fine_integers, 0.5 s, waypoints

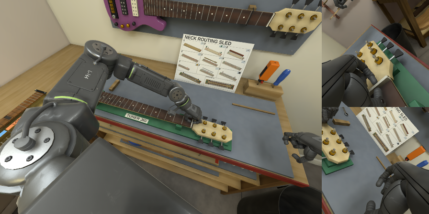R 484 -241 181, 0 1 -100, 82 57 0, 18, tips 14 18 91, 14 60 91, 6 36 62, -8 34 56, -18 32 50. L 475 91 69, 2 -6 -100, -24 97 -6, 3, tips 15 -27 91, 15 -48 92, 6 -38 53, -8 -36 47, -18 -35 43. Base. Head 33 52. Camera 117 41 618, 51 34 -79, 55 -84 0
48365,-24123,18140,-14581,-27766,-46,1774,1361,1804,9074,1415,6046,9139,551,3630,6228,-810,3386,5561,-1773,3241,5030,47516,9116,6925,-3811,31072,-949,305,1478,-2734,9056,1529,-4830,9175,559,-3768,5286,-827,-3633,4685,-1829,-3501,4314,0,0,0,5826,9092

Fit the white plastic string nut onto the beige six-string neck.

48367,-24143,18123,-14452,-27873,-50,1842,1355,1800,9075,1418,6050,9135,552,3631,6238,-811,3405,5508,-1755,3242,5043,47448,9059,6884,-3804,31071,-959,1074,1473,-2248,9057,1386,-5669,9171,559,-3667,6121,-817,-3454,5415,-1742,-3307,4931,4,8,5,5657,9014
